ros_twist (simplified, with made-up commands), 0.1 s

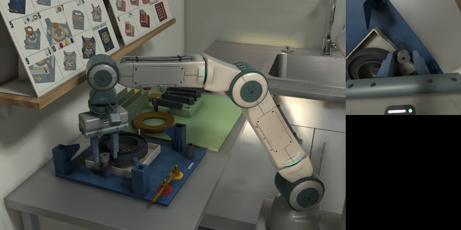R 531 277 79, 6 0 -100, 64 77 4, 38. Base. Camera 58 1060 623, 31 -84 -43, -94 -34 -1

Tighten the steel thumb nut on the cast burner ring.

twist: {linear: {x: 0.000, y: 0.000, z: 0.000}, angular: {x: -0.10, y: 0.01, z: 2.05}}
gripper: {position: 0.038}
cmd_vel: {linear: {x: 0.000, y: 0.000}, angular: {z: 0.00}}
